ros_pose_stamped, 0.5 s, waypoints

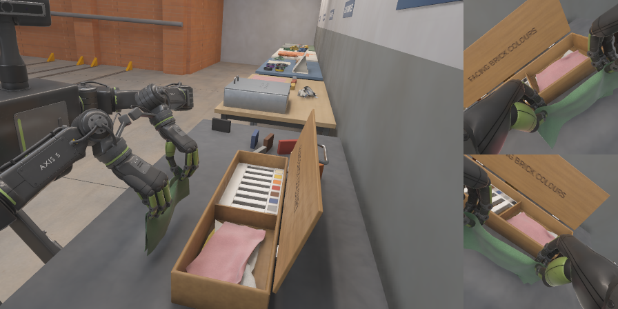R 476 -77 945, -2 13 -99, 98 18 0, 0, tips 16 45 121, 21 58 124, 5 58 123, -12 56 121, -28 58 109. L 460 86 948, 2 -13 -99, -100 -1 -2, 0, tips 16 -43 122, 21 -57 125, 4 -58 124, -12 -55 121, -28 -55 109. Base. Camera 822 -621 1357, -27 88 -39, 94 32 7
right_pose: {position: {x: 0.4764, y: -0.0768, z: 0.9452}, orientation: {x: -0.639, y: -0.766, z: -0.043, w: 0.051}}
right_gripper: {position: 0.0000}
right_thumb: {thumb_x: 0.0160, thumb_y: 0.0452, thumb_z: 0.1208}
right_index: {index_x: 0.0212, index_y: 0.0583, index_z: 0.1241}
right_middle: {middle_x: 0.0045, middle_y: 0.0580, middle_z: 0.1233}
right_ring: {ring_x: -0.0124, ring_y: 0.0561, ring_z: 0.1214}
right_little: {little_x: -0.0279, little_y: 0.0579, little_z: 0.1095}
left_pose: {position: {x: 0.4601, y: 0.0858, z: 0.9483}, orientation: {x: 0.710, y: -0.701, z: 0.051, w: 0.039}}
left_gripper: {position: 0.0000}
left_thumb: {thumb_x: 0.0159, thumb_y: -0.0430, thumb_z: 0.1219}
left_index: {index_x: 0.0212, index_y: -0.0571, index_z: 0.1251}
left_middle: {middle_x: 0.0045, middle_y: -0.0575, middle_z: 0.1239}
left_ring: {ring_x: -0.0122, ring_y: -0.0555, ring_z: 0.1206}
left_little: {little_x: -0.0280, little_y: -0.0554, little_z: 0.1094}
base: {forward: 0.0000, left: 0.0000, turn_left: 0.000}

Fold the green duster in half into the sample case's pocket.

right_pose: {position: {x: 0.5112, y: -0.1039, z: 0.9516}, orientation: {x: -0.639, y: -0.766, z: -0.041, w: 0.056}}
right_thumb: {thumb_x: 0.0171, thumb_y: 0.0513, thumb_z: 0.1182}
right_index: {index_x: 0.0208, index_y: 0.0531, index_z: 0.1222}
right_middle: {middle_x: 0.0045, middle_y: 0.0573, middle_z: 0.1230}
right_little: {little_x: -0.0278, little_y: 0.0579, little_z: 0.1095}
left_pose: {position: {x: 0.4950, y: 0.0578, z: 0.9548}, orientation: {x: 0.710, y: -0.701, z: 0.052, w: 0.044}}
left_thumb: {thumb_x: 0.0170, thumb_y: -0.0524, thumb_z: 0.1179}
left_index: {index_x: 0.0205, index_y: -0.0485, index_z: 0.1220}
left_middle: {middle_x: 0.0046, middle_y: -0.0556, middle_z: 0.1231}
left_ring: {ring_x: -0.0122, ring_y: -0.0547, ring_z: 0.1203}
left_little: {little_x: -0.0279, little_y: -0.0554, little_z: 0.1094}
base: {forward: 0.0000, left: -0.0001, turn_left: 0.000}
